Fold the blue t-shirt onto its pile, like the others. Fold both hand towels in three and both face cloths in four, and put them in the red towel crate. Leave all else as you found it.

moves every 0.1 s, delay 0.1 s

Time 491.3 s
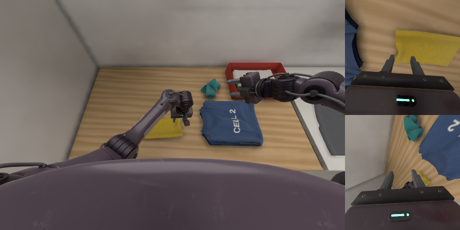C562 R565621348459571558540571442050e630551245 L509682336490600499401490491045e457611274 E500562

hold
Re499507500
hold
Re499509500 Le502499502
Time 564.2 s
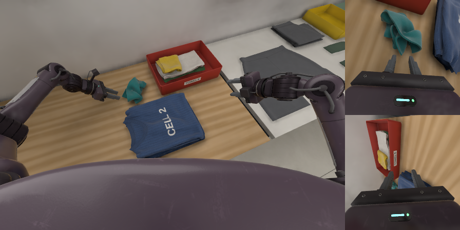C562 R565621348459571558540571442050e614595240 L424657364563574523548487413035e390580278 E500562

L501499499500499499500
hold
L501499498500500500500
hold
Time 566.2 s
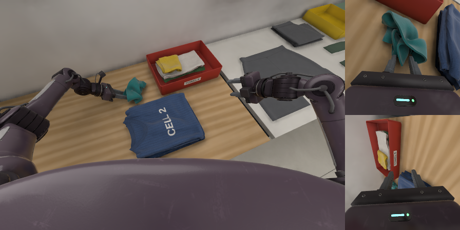C562 R565621348459571558540571442050e614595240 L432664369569568525552477418035e398584285 E500562

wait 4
L500499499500500500495
hold
hold
hold
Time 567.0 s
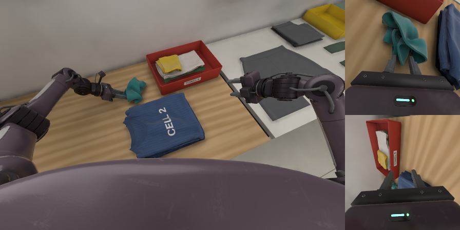C562 R565621348459571558540571442050e614595240 L432664369569568525552477418030e398584285 E500562

L501499498501500500495
hold
L500499498500500500495
hold
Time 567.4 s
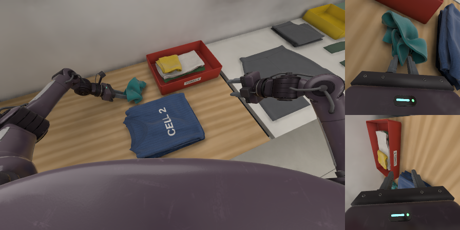C562 R565621348459571558540571442050e614595240 L432664369569567526552478418020e398584284 E500562

L501499498500500500495
L501499498
L500499498500500500495
hold
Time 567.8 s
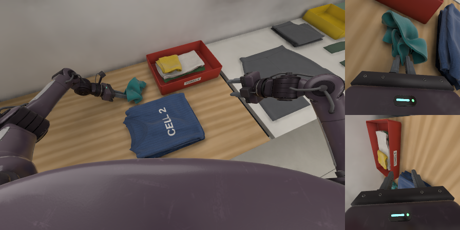C562 R565621348459571558540571442050e614595240 L432664369569568525552478418009e398584284 E500562

L501499499500500500497
hold
L500499498500500500497
hold
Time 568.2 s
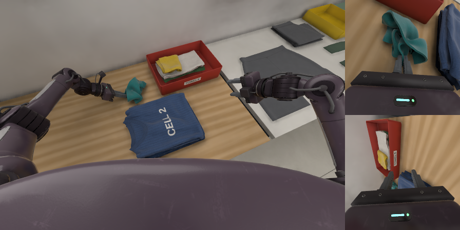C562 R565621348459571558540571442050e614595240 L432664369569568525552477418003e399584285 E500562

hold
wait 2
L501498498500500500505
hold
hold
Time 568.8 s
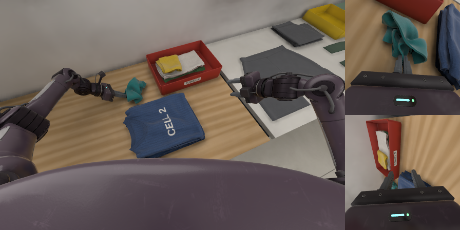C562 R565621348459571558540571442050e614595240 L432664369569568525552477418003e398584285 E500562

hold
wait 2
L501499499500500500490
hold
hold
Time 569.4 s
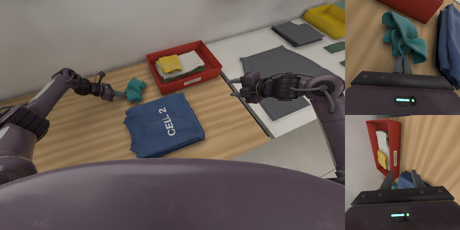C562 R565621348459571558540571442050e614595240 L432664369569568525552477418003e398584285 E500562

L500499498
hold
hold
hold
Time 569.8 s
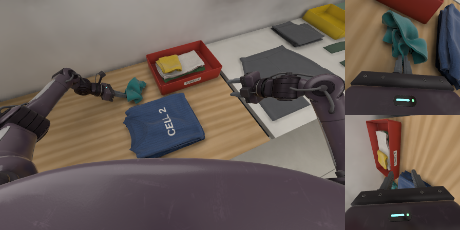C562 R565621348459571558540571442050e614595240 L432664369569568525552477418003e398584285 E500562

hold
L495490496501501504500
L490481493502502508500
L488477491503502509500
L488476491503503509500
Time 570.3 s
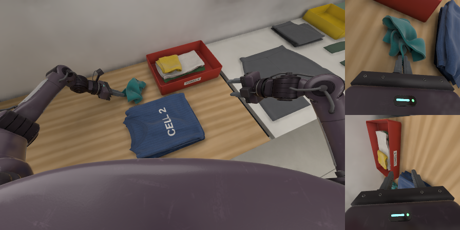C562 R565621348459571558540571442050e614595240 L429659367564572525552483416003e394583280 E500562

L487475492503503510500
L487473492503503510500
L487472489503503511500
L487470488504502511500
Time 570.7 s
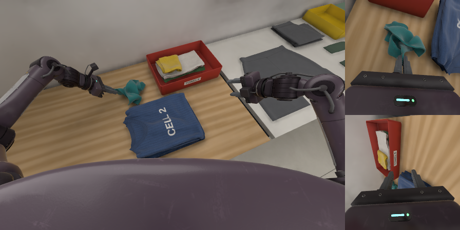C562 R565621348459571558540571442050e614595240 L423648364553580526550495414003e385578273 E500562

L488469487504502511500
L488469487504502511500
L489468487504502511500
L489469485504502511500
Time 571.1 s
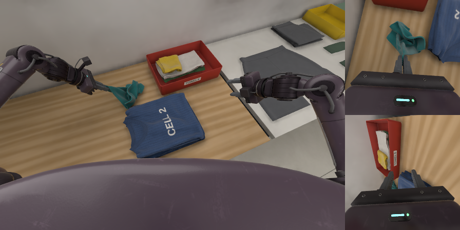C562 R565621348459571558540571442050e614595240 L417634359539587530548509413003e378570266 E500562

L489469484504502512500
L489470483504502511500
L489471483505502510500
L489471482505501509500
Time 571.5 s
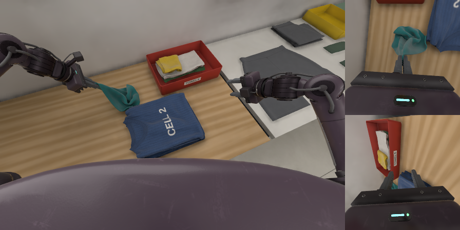C562 R565621348459571558540571442050e614595240 L412621352525590535542523412003e373562258 E500562

L490472481504501507500
L491474481504501507500
L492475480505501507500
L492476479505501506500
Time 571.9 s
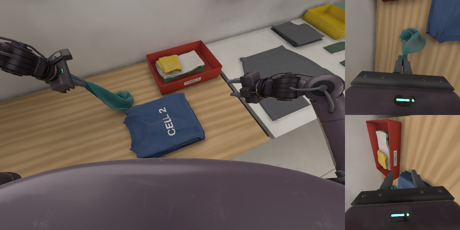C562 R565621348459571558540571442050e614595241 L408609344515590542538534414003e370553249 E500562

L493478479504501506500
L493479480504501506500
L494480482504501506500
L495483483503501505500
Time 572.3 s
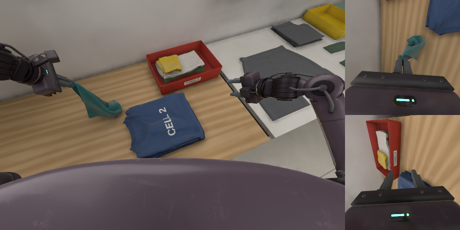C562 R565621348459571558540571442050e614595241 L404599336507588547533543416003e369541237 E500562

L497490489
hold
hold
hold
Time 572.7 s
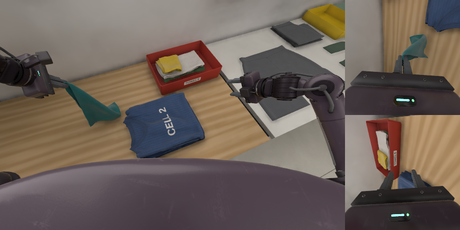C562 R565621348459571558540571442050e614595241 L403596333504587549531545416003e370535231 E500562

hold
hold
hold
R501498499 L500498499
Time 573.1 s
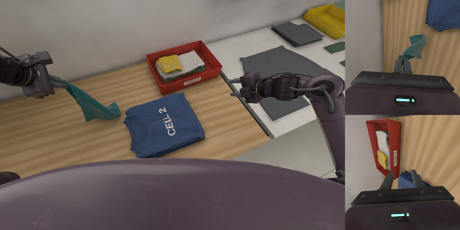C562 R565621348459571558540571442050e614595241 L403596332504587549531545416003e370535231 E500562

R500494499e500495502 L500494499e499501503
R500488499e500488501 L501487499e499493503
R500482499e500482501 L501481499e499484502
R501477498e500479502 L500477498e500482502
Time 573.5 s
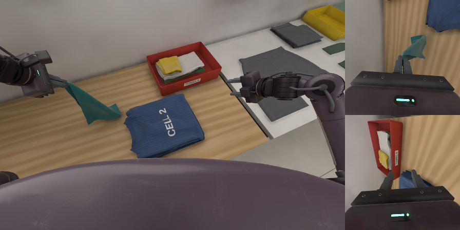C562 R565620348459571558540571442050e614596241 L403596332504587549531545416003e370537231 E500562

R501474498e501478503 L500474498e499482503
R500476499e500479503 L500476499e500481503
R500477499e500479503 L500478499e500481503
R500479499e500480502 L501479499e500481502
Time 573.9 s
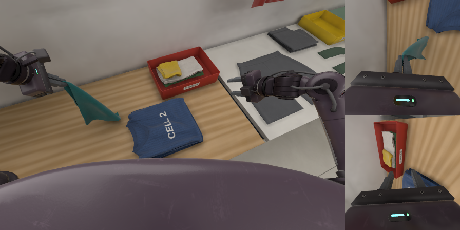C562 R565619348459571558540571442050e615596242 L403595332504587549531545416003e370538232 E500562

R500481499e500481501 L501480499e500482502
R500482499e499481501 L500481499e500482502
R501480498e499480501 L500479499e500481502
R501479498e500479501 L500478498e500481502
